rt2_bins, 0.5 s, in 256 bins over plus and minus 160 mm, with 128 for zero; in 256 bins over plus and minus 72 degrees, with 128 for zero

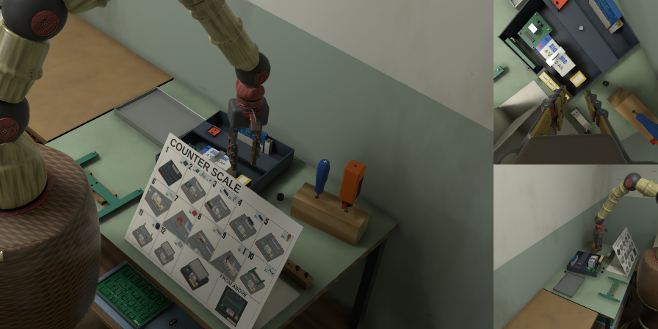R 497 -359 151, 1 1 -100, 57 -82 0, 40. Base. Camera -845 -790 1367, 72 22 -66, 36 -93 8

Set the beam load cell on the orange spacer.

0 61 66 92 127 128 175 177 128 128 128
